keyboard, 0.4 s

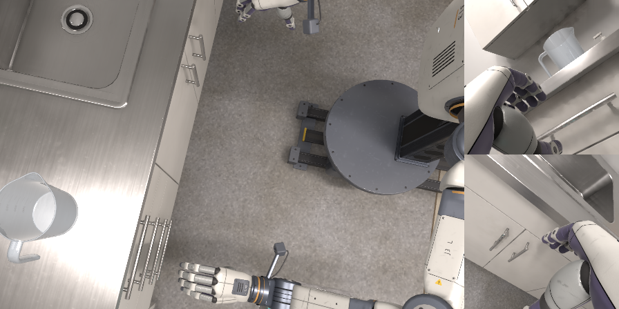R 81 893 474, 0 100 0, -98 0 21, 96, tips 15 -12 123, 21 106 124, 4 106 125, -13 107 122, -28 104 102. L -87 1014 -81, -89 42 19, 41 91 -9, 55, tips 15 -12 125, 21 -82 126, 4 -82 126, -13 -82 121, -27 -84 109. Base. Camera 1849, 0 98 18, 100 0 0

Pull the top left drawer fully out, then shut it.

L> d3 r1 s1
